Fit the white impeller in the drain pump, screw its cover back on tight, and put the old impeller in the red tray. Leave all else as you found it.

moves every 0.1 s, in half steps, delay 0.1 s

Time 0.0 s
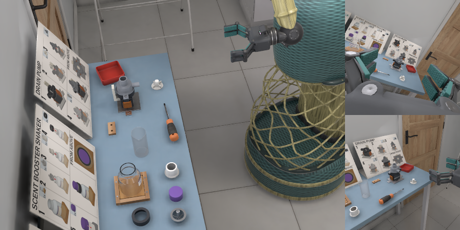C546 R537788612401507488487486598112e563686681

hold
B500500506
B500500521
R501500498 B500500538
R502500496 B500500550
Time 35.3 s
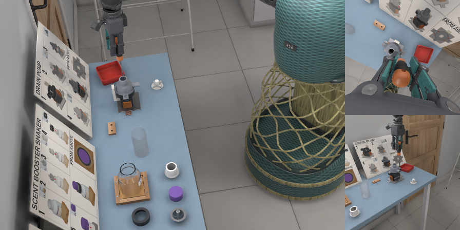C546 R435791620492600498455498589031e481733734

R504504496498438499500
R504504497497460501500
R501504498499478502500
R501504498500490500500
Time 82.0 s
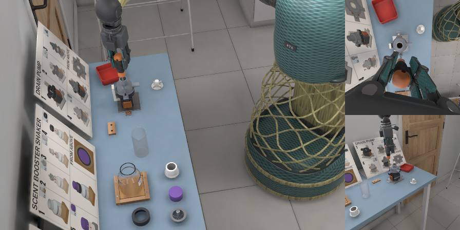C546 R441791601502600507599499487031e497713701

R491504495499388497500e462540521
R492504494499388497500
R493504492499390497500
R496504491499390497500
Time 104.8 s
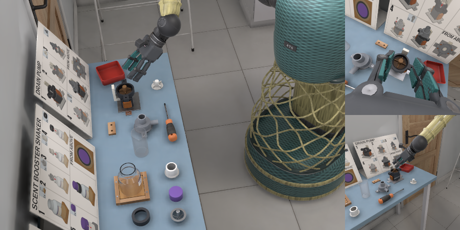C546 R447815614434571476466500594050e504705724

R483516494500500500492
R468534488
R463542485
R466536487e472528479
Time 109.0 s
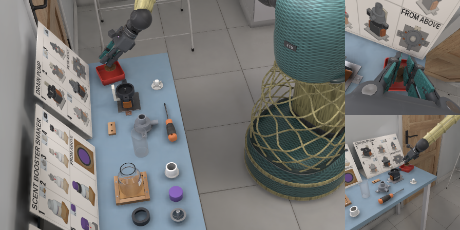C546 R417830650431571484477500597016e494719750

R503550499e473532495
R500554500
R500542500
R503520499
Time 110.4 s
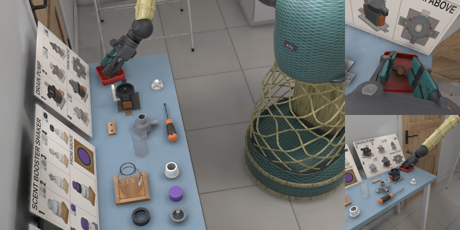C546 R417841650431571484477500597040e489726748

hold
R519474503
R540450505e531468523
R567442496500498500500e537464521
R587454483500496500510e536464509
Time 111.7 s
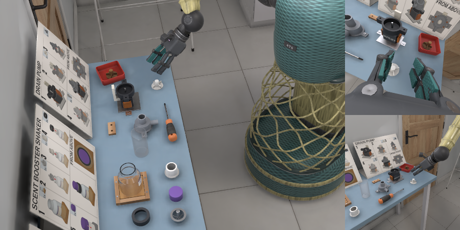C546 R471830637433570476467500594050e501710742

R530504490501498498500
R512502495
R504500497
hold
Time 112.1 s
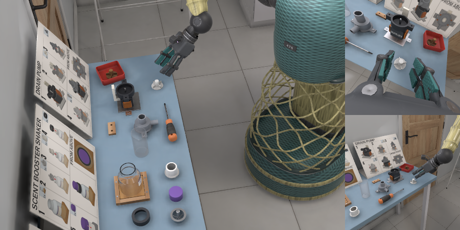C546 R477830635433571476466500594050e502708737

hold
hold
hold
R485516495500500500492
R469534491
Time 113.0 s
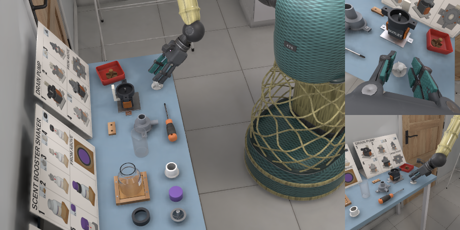C546 R468839633434571476466500594042e495714732

R488516494
R495506497
hold
hold
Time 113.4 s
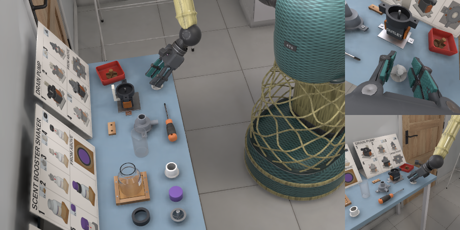C546 R466842632434571476466500594042e493717730

R501498498500500500460
R501498498500500500460
R502500501500500500460
R502500501500500500474
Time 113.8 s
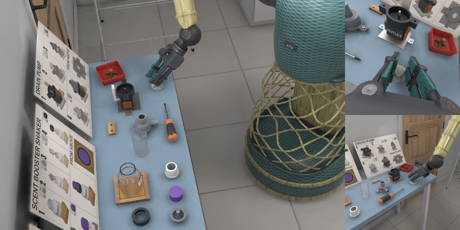C546 R466842632434571476465500594016e493716730

R500500500
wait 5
R500502500
hold
hold
R500472500
R498440499e534468531
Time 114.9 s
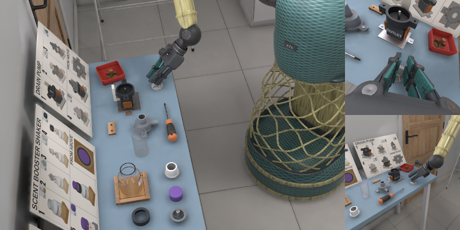C546 R466841632434571476465500594016e493716730

R488420489e543462531
R472414477e543460517
R448414460e538464501
R434418449e525474486
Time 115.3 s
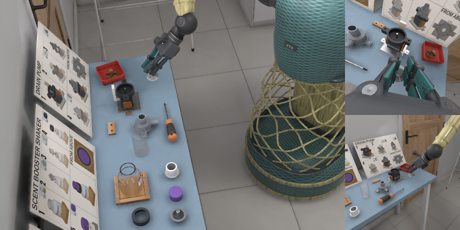C546 R461824628434571476466500594016e501709736

R419442439499500502500e506490467
R411470432e486506448
R415500437e473520443
R431518450e471526447
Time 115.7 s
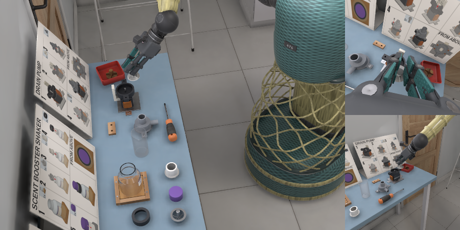C546 R443813615434571476466500594016e503706728

R463530472e475524465
R489534490e480518481
R502522501
hold
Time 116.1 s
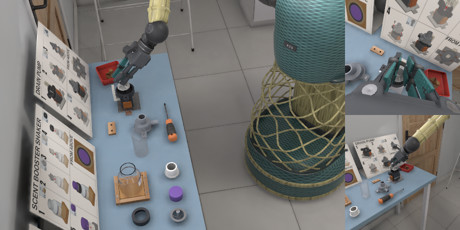C546 R436820610433570476466500594016e497711720

hold
hold
R503506499
R503510499
R501512498
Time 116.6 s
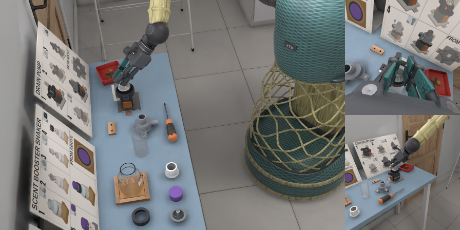C546 R436820610433570475465500594016e497711720

R501512498
R502514501
R502516501501500498500
R500516500
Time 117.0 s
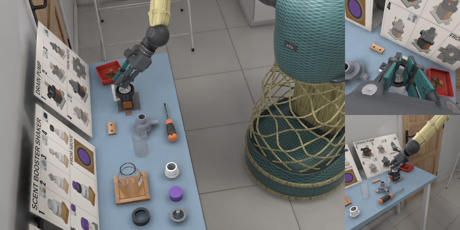C546 R436823610433570476466500594016e496712718

R500516500
R500512500
R500508500
R500506500
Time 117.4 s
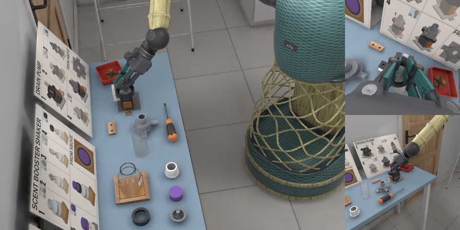C546 R436826610434571476466500594016e495713717

hold
hold
R500506500500500500526
Re494508504
hold
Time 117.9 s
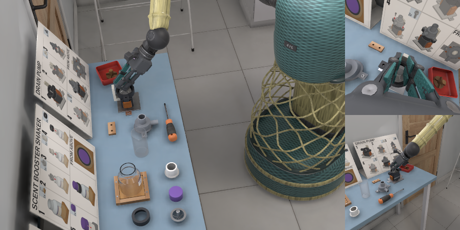C546 R436827610434571476466500594019e495713717

hold
hold
hold
hold
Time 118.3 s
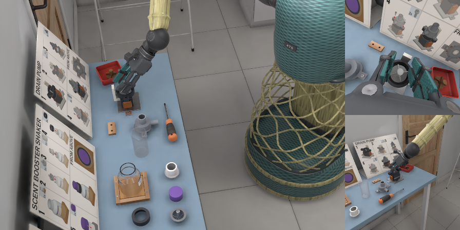C546 R436827610434571476466500594042e494714717

R518476505
R534454504
R554450478e530468493
R564468445e526476457
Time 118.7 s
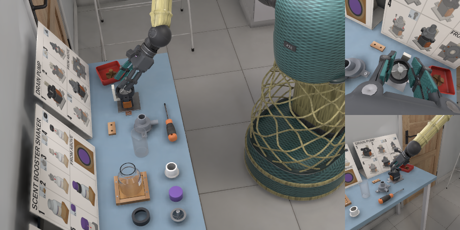C546 R440822610434571476466500594042e497711719

R565492421e523484424
R567506408500500500540e519492404
R568520406500500500540e517502396
R561532414500500500537e514510402
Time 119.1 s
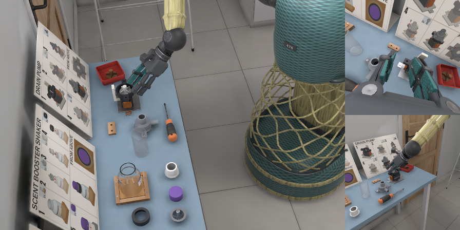C546 R454819595434571476466500594048e503707705

R544532435e509514424
R530524459e506512449
R517512480e502506474
R506504492e500502491
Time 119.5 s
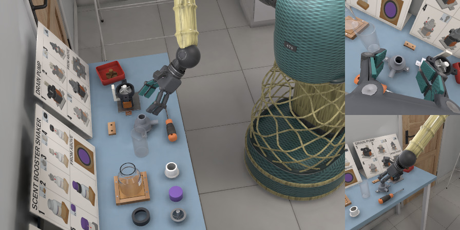C546 R464826580434571476466500594085e505709687

Re498502499
R500500500
hold
hold
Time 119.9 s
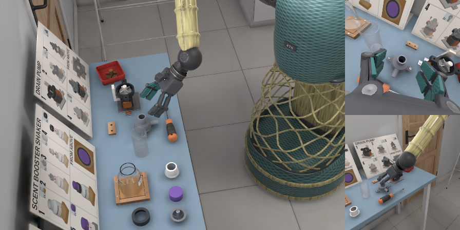C546 R465826579434571476466500594085e505709686

R485516495500500500467
R468534488
R462542487
R466534487e477530484
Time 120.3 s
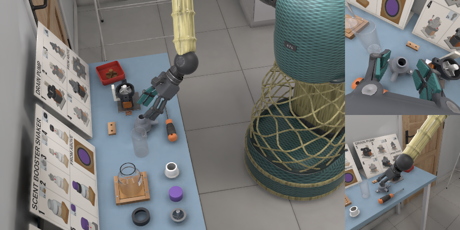C546 R460831577434571476466500594057e503712684

R474526489e479526487
R478522491e486522488
R487516495
R494506499
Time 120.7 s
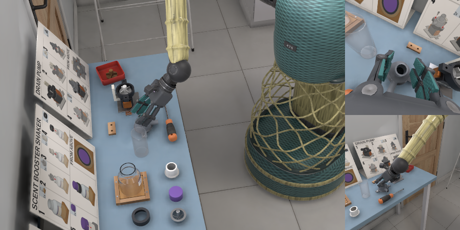C546 R455837575434571476466500594052e499718680

hold
hold
R501500498500500500460
R500500500500500500460
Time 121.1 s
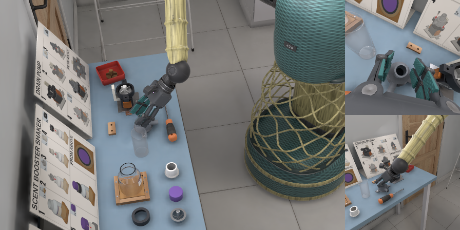C546 R454837575434571476466500594052e499718680

R502500501500500500460
R500500500500500500462
hold
hold
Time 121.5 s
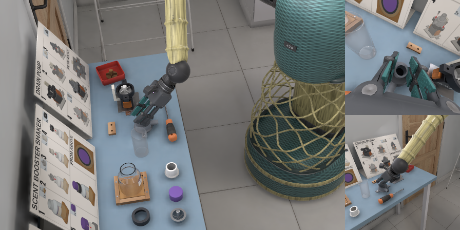C546 R454837575434571476466500594030e499718680

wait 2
R502474501
R502446501e513474522
R499426506e516468535
R494420512e516466544
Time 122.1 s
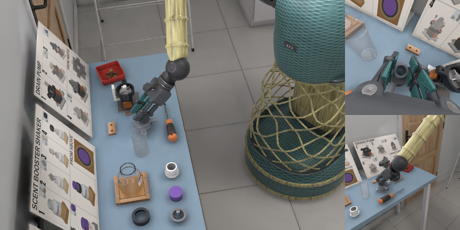C546 R454832575434571476466500594030e500715682

R485414526e515464559
R476412544e511466575
R466432568e502476589
R457458584e495488594
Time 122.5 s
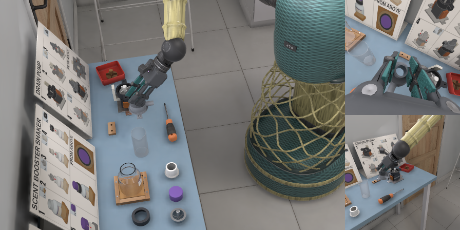C546 R451813581434571476466500594030e503708696

R453478593e490496596
R453488593e489502593
R460504583e488510577
R468520562e486514554
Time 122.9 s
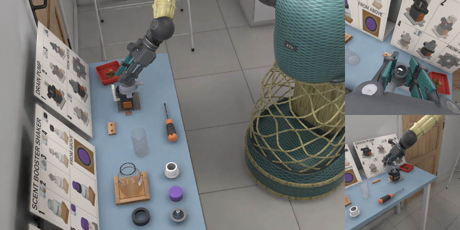C546 R441807601434571475465500594030e502707717

R483530534e487514521
R495532509e488510496
R503520499
hold
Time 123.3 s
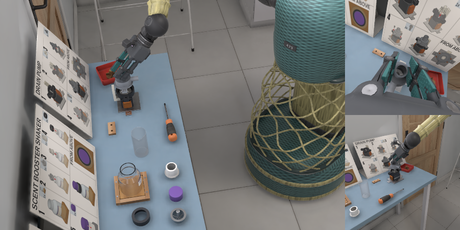C546 R437813610434571476466500594030e499709723

hold
hold
R501506498
R501514498
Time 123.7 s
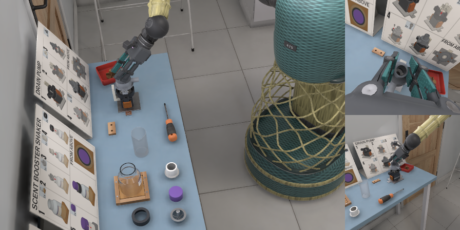C546 R437814610434571476466500594030e498710723

R500516500
R500514500
R501512498
R501512498
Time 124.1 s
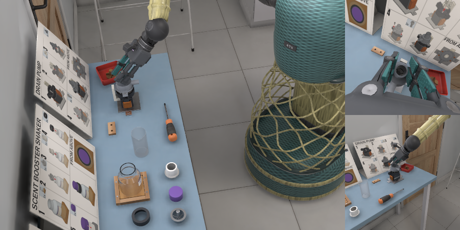C546 R437817610434571476466500594030e498711722

R502510501
R502508501
R501506503
R501506503500498500500
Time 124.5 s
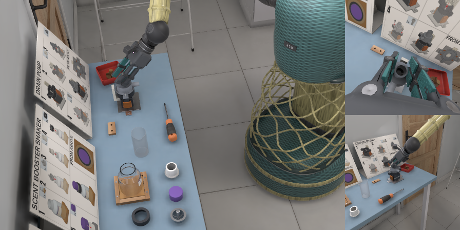C546 R437819610434571476466500594030e497711721

R500502500502494501500
R501502498500492500500e493508514
R502502496500498500500
R502502496500508500500
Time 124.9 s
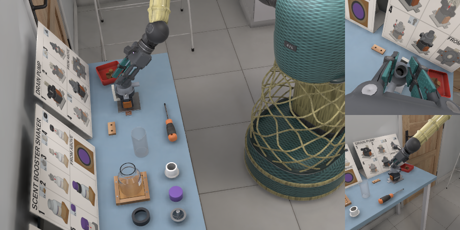C546 R437820610434571473463500593030e496712722

R501502498502512501500
R499502502502512501500
R499498502500502500500
R500494500500494500500
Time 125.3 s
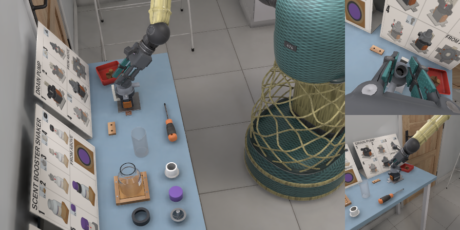C546 R437820610433570478468500595030e497711719

R500492500500494500500
hold
R501500498
R501506498
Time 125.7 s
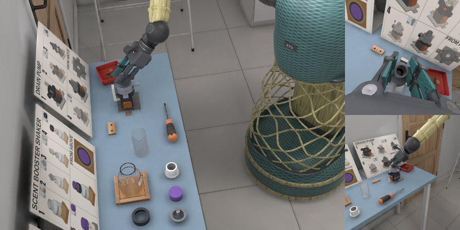C546 R437819610433571476466500594030e497711720

R502508501
R502506501
hold
hold
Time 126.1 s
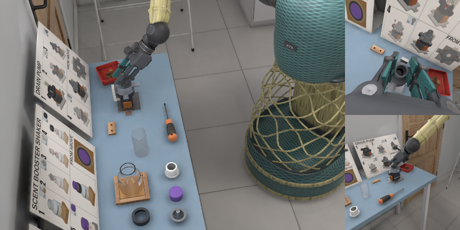C546 R437820610433570476466500594030e497711720

R500504500500500500540
R500504500500500500540
R500504500501500498540
R500502500500500500540
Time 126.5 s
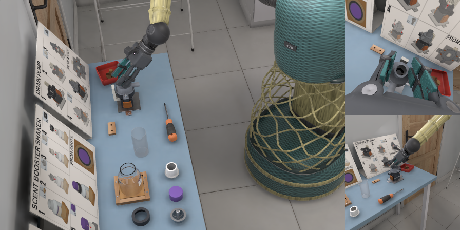C546 R437820610433570476466500594052e497712720

R501500498500500500540e496506504
R501498498500500500532
R500498500
hold
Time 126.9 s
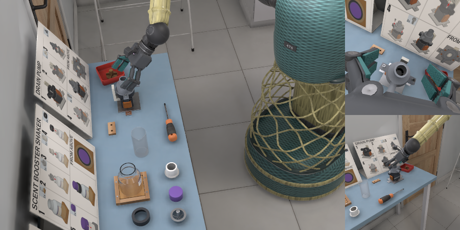C546 R437820610433571476466500594111e496712721

hold
hold
R516476504
R534454504500504500460
R551450483500524500460e538462461
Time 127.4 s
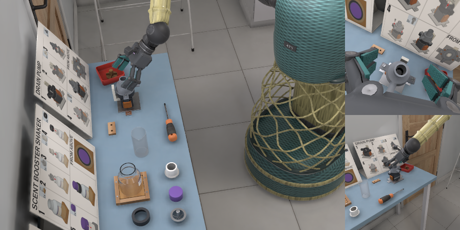C546 R438819610433571476466500594112e497711721

R558462456500544500460e540466404
R560484430503556499465e534484362
R560498421503564499500e536498337
R561510419502570501500e542512320
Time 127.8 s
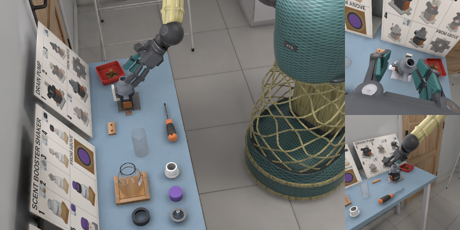C546 R450810602429571495493500600061e505705705

R565520416502574501500e543530318
R567532413502574501500e540552323
R566540415502574501500e534568336
R565544416502574501500e529582349
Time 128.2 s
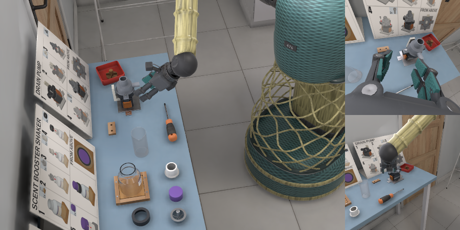C546 R463814584437571532545500589060e514711667

R565544416500574500500e527594363
R567544417500572500500e522602381
R562540422502568501500e517606396
R550532438502554501500
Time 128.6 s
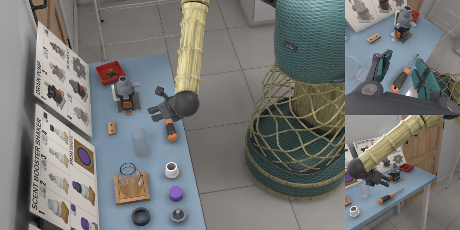C546 R478824566464571561586500551060e519730637

R533524456500538500500
R518512478499522502500
R506506492500510500500
R501502498
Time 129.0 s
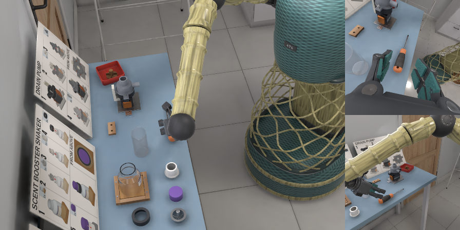C546 R486829555484570569597500522060e522745624

hold
hold
R498516513500502500490
R493536523
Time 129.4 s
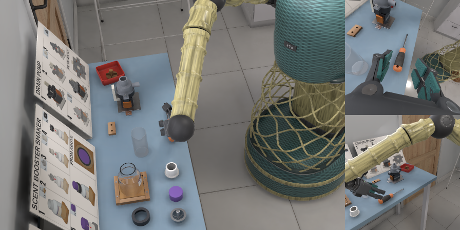C546 R486829555485570569598500521060e521746624

R488550532499504502500
R490552533499504502500
R494546530500504500500e475510514
R494536526
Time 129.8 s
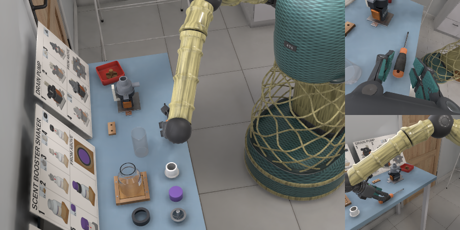C546 R484839561487570570598500518050e518747626

R494528524
R496520521
R498512513
R497506505
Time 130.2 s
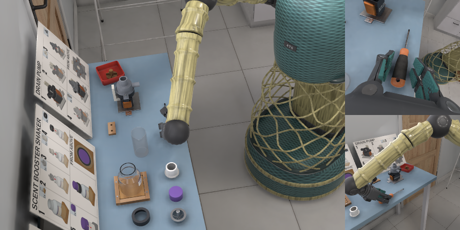C546 R483846567488570570598500517050e514747629

hold
R502500501500500500460
R500500500500500500460
R500500500500500500460
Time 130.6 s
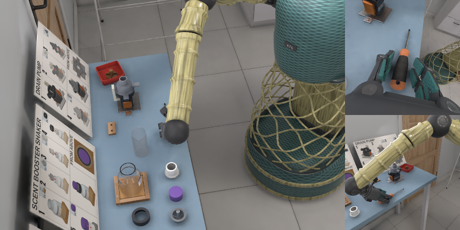C546 R483846567487571570598500517047e514747629

R500502500500500500467
hold
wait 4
R496452507479502496500
R492400516457504492500e469392610
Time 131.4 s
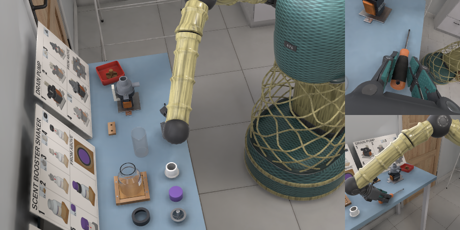C546 R482844567488574566599500517032e513743633

R485366530446506491500e458376649
R475366541445506490500e455390668
R461376550446508491500e455410681
R450382562447512493500e456432688
